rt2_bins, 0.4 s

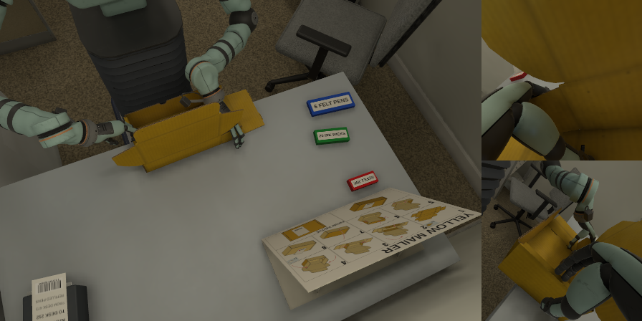R 445 -132 886, 0 13 -99, 0 99 13, 35, tips 12 15 104, 18 63 105, 4 63 105. L 514 138 821, 34 -19 -92, -80 -57 -18, 81, tips 15 7 103, 18 -90 104, 3 -90 105. Base. Camera 928 -45 1760, -32 20 -93, 39 92 6

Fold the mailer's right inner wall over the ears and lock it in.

0 127 128 115 129 128 128 145 128 128 128 128 128 128 128 128 128 127 128 128 128 128 128 0 128 128 128 128 128 128 128 128 128 128 128 128
